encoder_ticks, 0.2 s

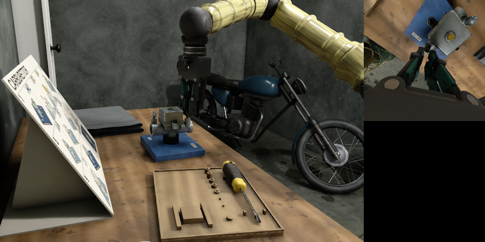R joints 137 50 52 115 116 79 13, 642 -239 938, 1 1 -100, 65 -76 0, 13. Torso joints 448. Camera 746 655 1164, -8 -96 -28, -100 8 1
3611,2613,2634,3362,3371,2943,2196,13,448

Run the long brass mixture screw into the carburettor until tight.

3594,2623,2655,3357,3358,2955,2014,0,448
